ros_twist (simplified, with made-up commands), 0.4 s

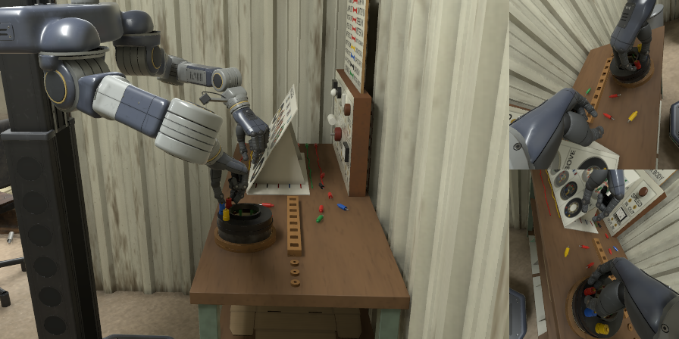R 342 -2 92, 1 -2 -100, 71 70 -1, 21, tips 15 29 124, 24 65 125, 6 65 125, -10 40 62, -21 39 58. L 383 189 138, 0 0 -100, -71 70 0, 10, tips 15 -29 125, 15 -65 126, 6 -43 74, -10 -40 66, -21 -39 60. Base. Camera 489 -1177 583, -6 94 -33, 100 6 -1

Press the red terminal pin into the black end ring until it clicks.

right_twist: {linear: {x: 0.004, y: -0.017, z: 0.057}, angular: {x: 0.00, y: 0.00, z: -0.02}}
right_gripper: {position: 0.021}
right_thumb: {thumb_x: 0.000, thumb_y: 0.000, thumb_z: 0.000}
right_index: {index_x: 0.000, index_y: 0.000, index_z: 0.000}
right_middle: {middle_x: 0.000, middle_y: 0.000, middle_z: 0.000}
right_ring: {ring_x: 0.000, ring_y: 0.000, ring_z: 0.007}
right_little: {little_x: -0.001, little_y: 0.002, little_z: -0.001}
left_twist: {linear: {x: 0.000, y: 0.000, z: 0.000}, angular: {x: 0.00, y: 0.00, z: 0.00}}
left_gripper: {position: 0.011}
left_thumb: {thumb_x: 0.000, thumb_y: 0.000, thumb_z: 0.000}
left_index: {index_x: 0.000, index_y: 0.000, index_z: 0.000}
left_middle: {middle_x: 0.000, middle_y: 0.000, middle_z: 0.000}
left_ring: {ring_x: 0.000, ring_y: 0.000, ring_z: 0.000}
left_little: {little_x: 0.000, little_y: 0.000, little_z: 0.000}
cmd_vel: {linear: {x: 0.000, y: 0.000}, angular: {z: 0.000}}
